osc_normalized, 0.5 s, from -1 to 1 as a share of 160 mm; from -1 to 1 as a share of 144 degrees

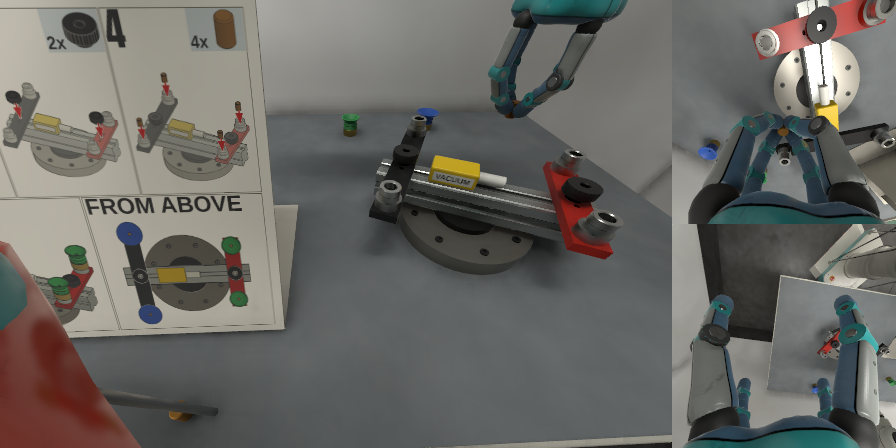R 492 -309 360, 0 0 -100, 0 100 0, 126, tips 0 -73 123, 72 0 123, 0 72 123, -72 0 123. L 512 38 149, 1 0 -100, -75 -66 0, 8, tips 0 9 123, 10 0 123, 0 -12 122, -11 0 122. Base. Head 34 46. Camera 144 45 256, 58 39 -72, 56 -83 0

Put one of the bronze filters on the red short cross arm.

[0.000, 0.000, 0.000, 0.000, 0.000, 0.000, -1.00, 0.000, 0.000, 0.000, 0.000, 0.000, 0.000, 0.000, 0.000, 0.000, 0.000, 0.000, 0.000, 0.092, -0.411, -0.063, 0.000, 0.000, 0.000, 1.00, 0.000, 0.000, 0.000, -0.006, 0.006, -0.005, 0.000, 0.000, 0.000, -0.001, 0.006, 0.002, 0.000, 0.000, 0.000, 0.000, 0.000]
